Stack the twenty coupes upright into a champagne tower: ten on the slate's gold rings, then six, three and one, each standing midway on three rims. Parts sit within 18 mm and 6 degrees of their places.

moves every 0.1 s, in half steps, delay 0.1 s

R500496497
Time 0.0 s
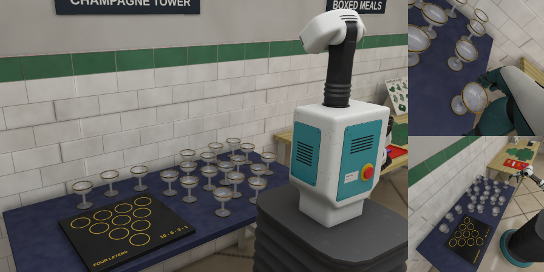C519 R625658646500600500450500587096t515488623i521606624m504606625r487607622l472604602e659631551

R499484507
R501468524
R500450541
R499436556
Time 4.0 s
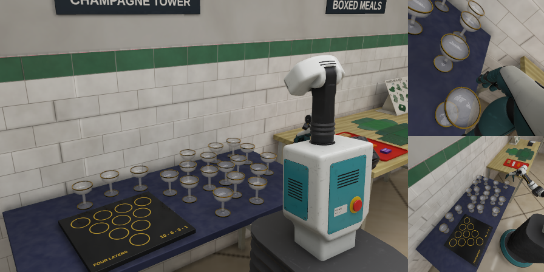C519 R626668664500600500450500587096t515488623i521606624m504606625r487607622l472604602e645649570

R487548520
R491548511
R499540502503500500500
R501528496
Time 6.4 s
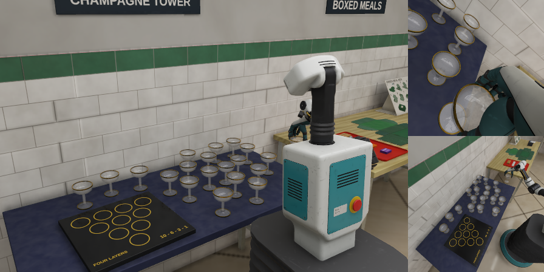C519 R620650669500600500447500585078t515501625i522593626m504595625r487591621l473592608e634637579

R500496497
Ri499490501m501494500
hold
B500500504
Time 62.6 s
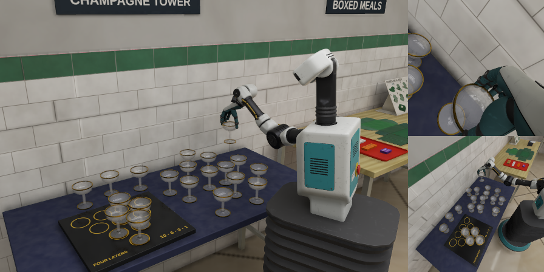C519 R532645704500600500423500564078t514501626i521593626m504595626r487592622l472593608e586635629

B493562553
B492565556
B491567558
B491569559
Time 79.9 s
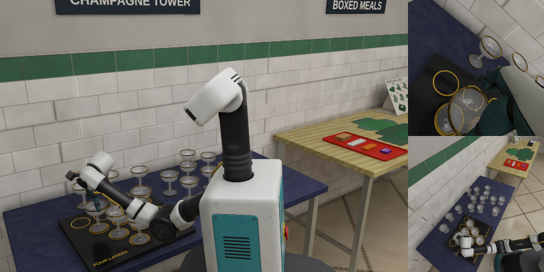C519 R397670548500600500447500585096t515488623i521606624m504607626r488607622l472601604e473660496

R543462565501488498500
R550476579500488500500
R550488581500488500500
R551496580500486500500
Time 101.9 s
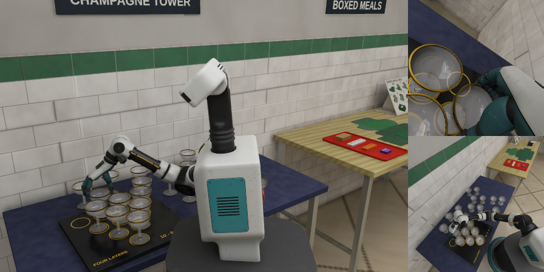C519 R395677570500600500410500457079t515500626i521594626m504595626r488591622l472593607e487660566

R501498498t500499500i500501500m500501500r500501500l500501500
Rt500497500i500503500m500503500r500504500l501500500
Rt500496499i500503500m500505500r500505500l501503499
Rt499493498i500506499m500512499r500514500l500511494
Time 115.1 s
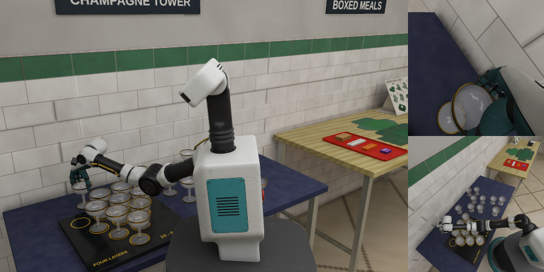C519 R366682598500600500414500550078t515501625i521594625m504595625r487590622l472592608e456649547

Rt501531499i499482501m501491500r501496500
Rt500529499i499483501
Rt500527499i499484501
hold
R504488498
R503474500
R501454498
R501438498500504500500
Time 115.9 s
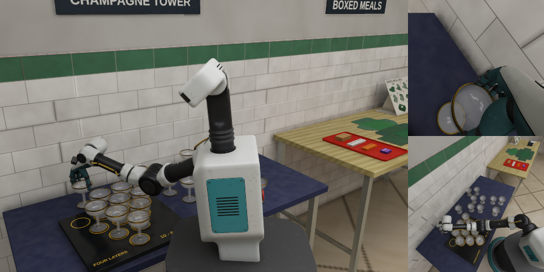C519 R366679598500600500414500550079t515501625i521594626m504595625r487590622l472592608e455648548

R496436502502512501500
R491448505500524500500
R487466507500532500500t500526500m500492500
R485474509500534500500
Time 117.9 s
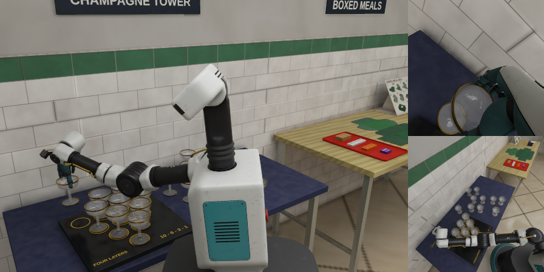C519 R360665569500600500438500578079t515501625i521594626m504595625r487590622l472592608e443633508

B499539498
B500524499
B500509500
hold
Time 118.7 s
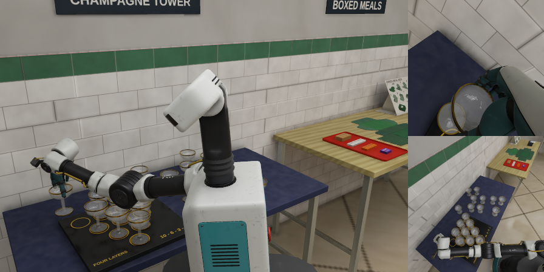C519 R360666558500600500438500579079t515501625i521594626m504595625r487590622l472592608e443633497

hold
hold
hold
Rt502529499
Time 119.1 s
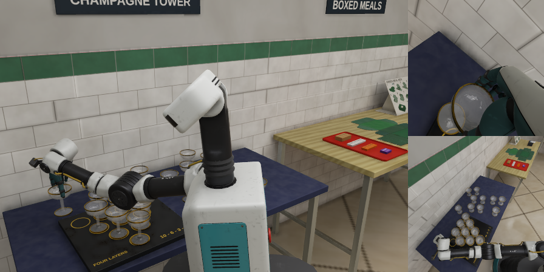C519 R360665557500600500438500579079t515501625i521594626m504595625r487590622l472592608e443633497

hold
R514498496500502500500
R532506495500508500500
R552518496500514500500
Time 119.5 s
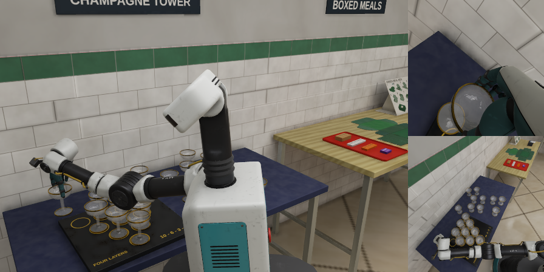C519 R361666557500600500439500580079t516501625i521594626m504595625r487590622l472592608e445638498

R566526494500518500500
R561534495500516500500
R539536496500510500500
R520532498500506500500
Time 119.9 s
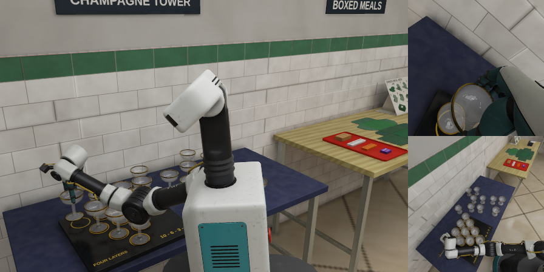C519 R373673556499600500449500586079t516501625i521594626m504595625r487590622l472592608e454652499

R507520498
R503510497t500515501i499492501m500495500r500498500
Rt499500500i500499500m500499500r500499500
Rt500498500i500502500m500502500r500502500l500502499
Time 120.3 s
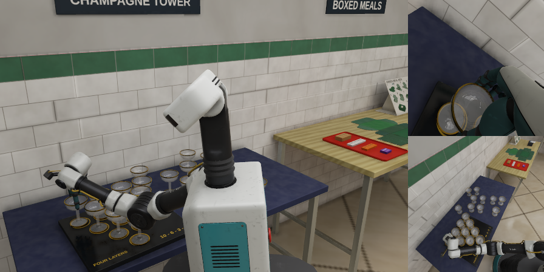C519 R374677556499600500450500587079t516500625i521595626m504595625r487590622l472592608e455653499

Rt500496500i500504500m500504500r500505500l500504498
Rt500491499i500509499m500511500r500517500l500508496
Rt500490498i500508499m500510500l500508496
Ri500506499
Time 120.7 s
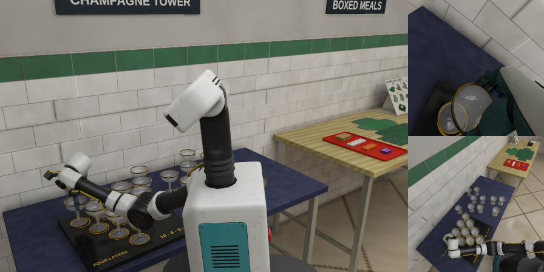C519 R374678556499600500450500587094t515493624i521602625m504602626r487601622l473594607e455653499

Rt500497499r500502500l499506497
Rl499506497
Rl499506497
Rl499506497
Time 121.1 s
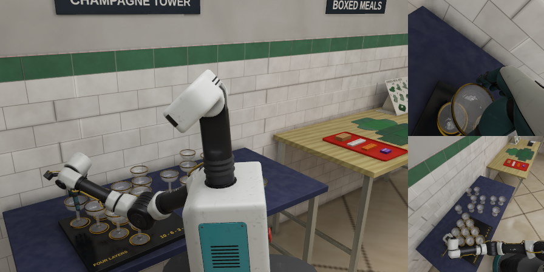C519 R374677556499600500450500587096t515488623i521606624m504606626r487607622l473599605e455653499

hold
hold
hold
hold
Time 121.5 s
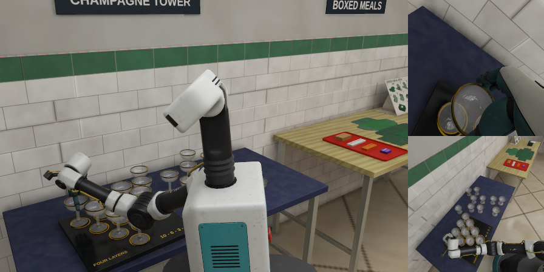C519 R374677556499600500450500587096t515488623i521606624m504606626r487607622l472604602e455653499

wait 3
R503482500
R503466500
R512450502501496498500
R523448506501492498500
R547460518500482500500
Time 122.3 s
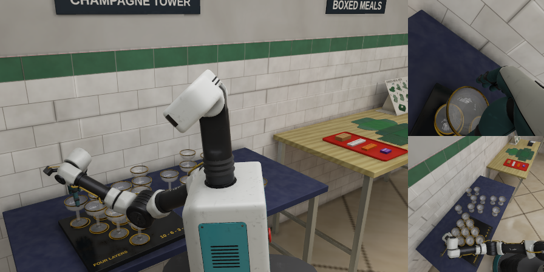C519 R376670557500600500449500586096t515488623i521606624m504606626r487607622l472604602e456652501

R570478528500472500500
R580490534500468500500
R579494533500468500500
R567496528498472499500
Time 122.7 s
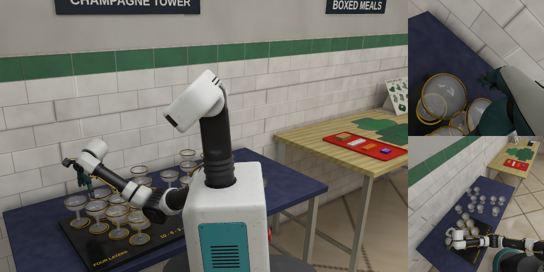C519 R390667563500600501433499574096t515488623i521606624m504606626r487607622l472604602e474656517

R555496521498478499500
R532496511499486502500
hold
R501496498500500500500
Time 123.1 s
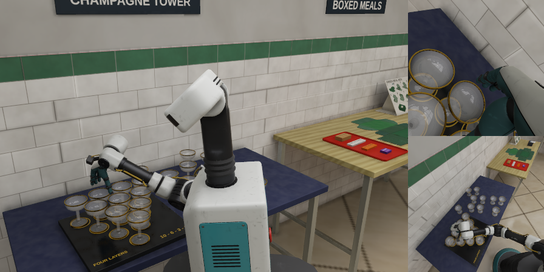C519 R399667567500600500423499564096t515488623i521606624m504606626r487607622l472604602e487653526

R500496497
hold
hold
B498499494
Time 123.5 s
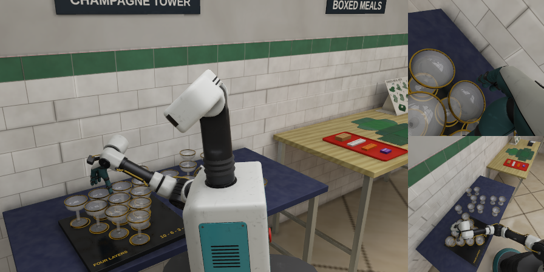C519 R399667567500600500423500564096t515488623i521606624m504606626r487607622l472604602e486653526

B494497482
B490495469
B486493458
B483492448
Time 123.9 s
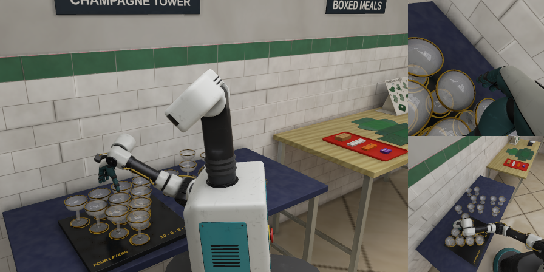C519 R412667575500600500428500569096t515488623i521606624m504606626r487607622l472604602e500653530

B480490439
B478489431
B476489427
B474489422
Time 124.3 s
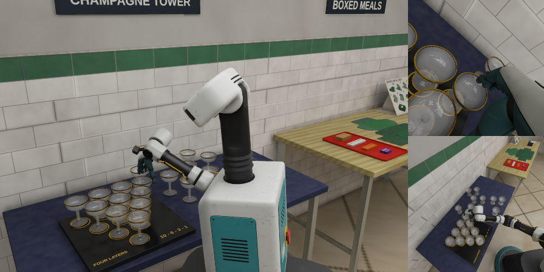C519 R453667596500600500442500581096t515488623i521606624m504606626r487607622l472604602e532653534

B474489422
B475489425
B476489428
B478490432
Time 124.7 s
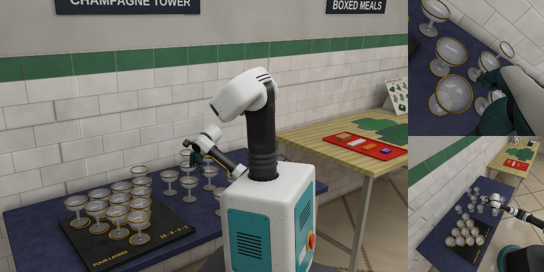C519 R507667609500600500462500592096t515488623i521606624m504606626r487607622l472604602e569653531

B481491440
B484492450
B487494460
B491496471
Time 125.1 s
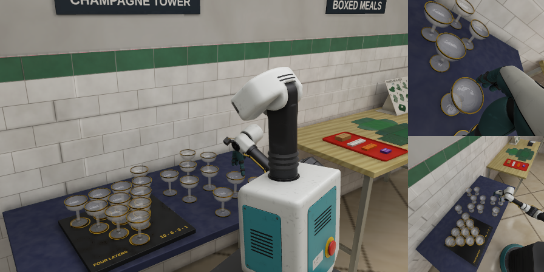C519 R548667611500600500478500598096t515488623i521606624m504606626r487607622l472604602e594654525

B495497484
hold
hold
hold
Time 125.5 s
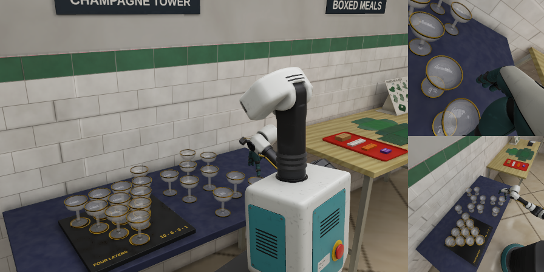C519 R559667610500600500482500598096t515488623i521606624m504606626r487607622l472604602e599654523

hold
hold
hold
hold
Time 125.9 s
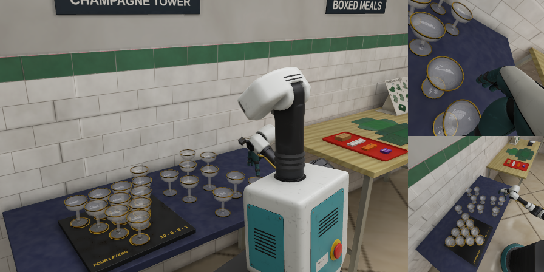C519 R558667611500600500482500598096t515488623i521606624m504606626r487607622l472604602e599653523

hold
R509518495500498500500
R518540494500496500500
R519552495500496500500
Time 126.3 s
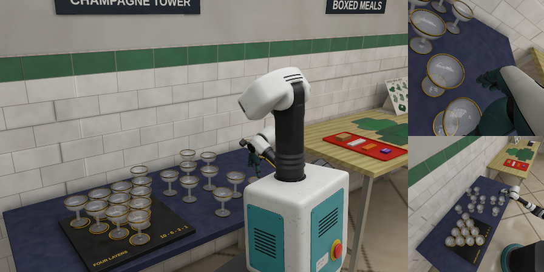C519 R560671610500600500481500598096t515488623i521606624m504606626r487607622l472604602e602654522

R511554496
R504542495
R501526496t500510501i500495501m500494500r500494500l500496502
R501512496i500488501m500488500r500488500l500491505
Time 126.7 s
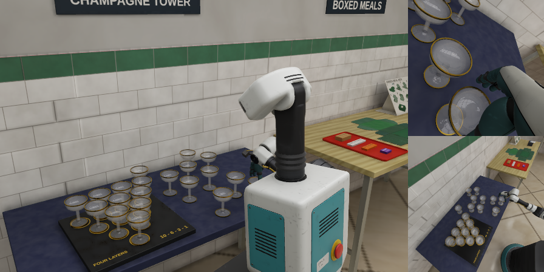C519 R562681610500600500480500598096t515489623i521604625m504605625r487605622l472603603e605657519

R500504497i500487501
R500500497t499506500i500496500m500496500r500496499l500494503
Rt500502501i500501500m500495500r500496500
Rt500514502i500494501m500498500r500495500l501496501
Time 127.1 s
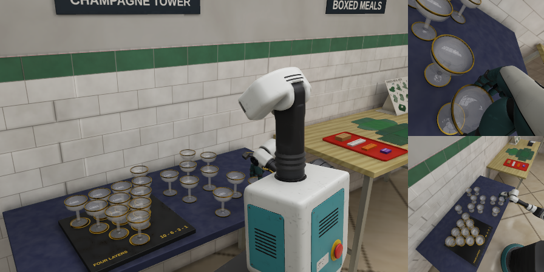C519 R562682610500600500480500598083t515497624i521596625m504596626r487595622l472595607e605657518

Rt501526501i499485501m500494500
Rt502536498i499482501m500492500
Rt502535497i499481500m500490499
R500494497r500496500
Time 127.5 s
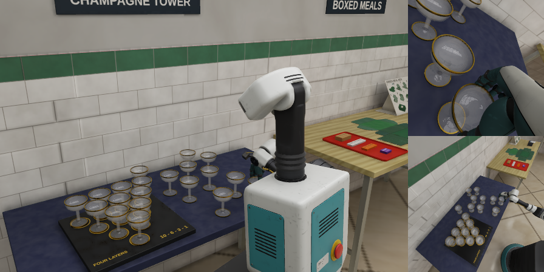C519 R562682610500600500480500598079t516502625i521595625m504596625r487591622l473591608e605657518

R500480497t501531498i499481501
R500462497t500528498i499481501
R503442497t500525499i499484501m501491500r501496500
R504424495500496500500t500523499
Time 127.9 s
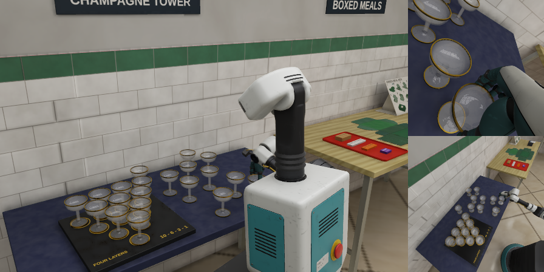C519 R562676610500600500480500598079t516501625i521595625m504595625r487590622l473591608e606655520

R504406495500490500500t500522500i500485501m500492500r501497500
R503394497500486500500t499521500i500486501
R501386498500482500500t499520500i500487501m500493500
R498390499500480500500i499488501
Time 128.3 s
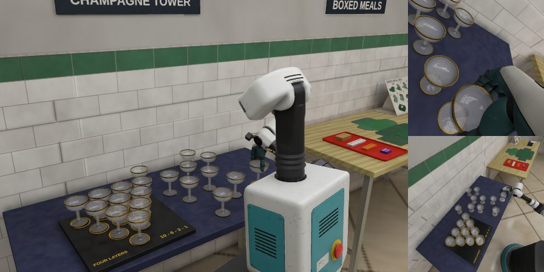C519 R562655610500600500471500596080t515500625i521595625m504595625r487590622l473591608e607645526

R496400499500482500500t500520500
R497420497500486500500t500519500m500494500
R498452499
R500482497r500498500
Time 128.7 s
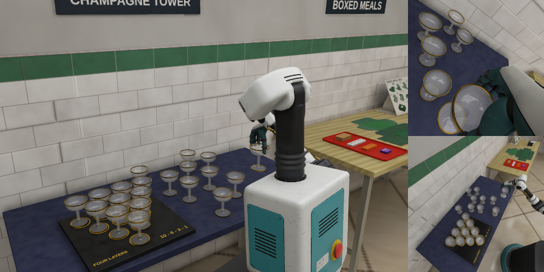C519 R562639610500600500461500592080t515500624i521595625m504595625r487590622l473591608e601639531

Rt500518500i500489501
R501496496502498501500
hold
R500496497500500500500t500517500
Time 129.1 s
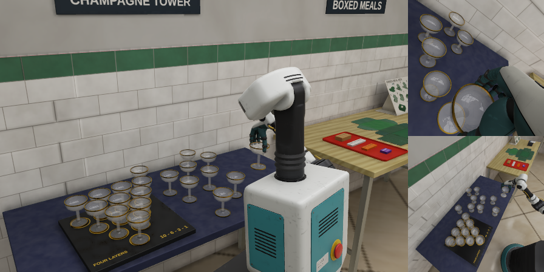C519 R562639610500600500460500592080t515500624i521595625m504595625r487590622l473591608e602638531

Rt500516501i499490501m501495500
hold
Rt499515501
Rt500516501 B500500505
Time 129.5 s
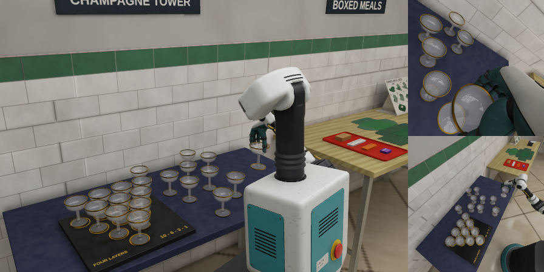C519 R562639610500600500460500592080t515500624i521595625m504595625r487590622l473591608e601639531

Rt500519500i500489501m500494500 B500500515
Rt500520500 B500500526
Ri500488501 B500500536
Ri499488501 B501500546
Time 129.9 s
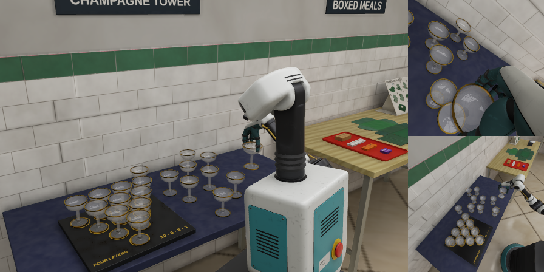C519 R548639610500600500454500589080t515500624i522595625m504595625r487590622l473591608e593639534

B501500555
Rt500518500i499489501 B500500562
B500500569
B501500574
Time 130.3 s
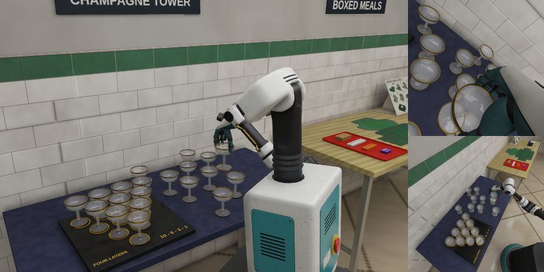C519 R514639606500600500439500579080t515500624i521595625m504595625r487590622l473591608e572639539

Rt500517501 B501500578
Ri499490501m500495500 B500500580
Rt500516501 B500500580
B501501580
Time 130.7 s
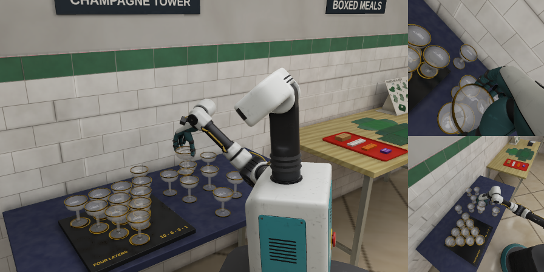C519 R470639591500600500422500562080t515500624i521595625m504595625r487590622l473591608e543639540

Rt501519500i500489501m500494500 B501501576
Rt501520500i500488501 B500500572
B500500567
B501500562
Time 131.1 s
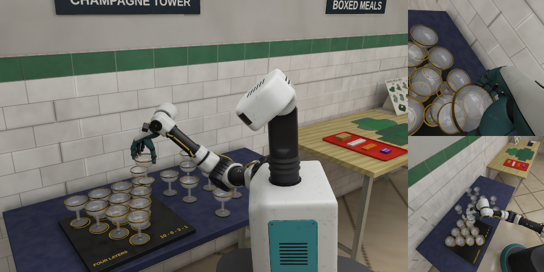C519 R434639569500600500410500544080t515500624i521595625m504595625r487590622l473591608e516639535

Rt500518500 B501500553
B500500543
B500500535
Rt500517501i499490501 B500500525
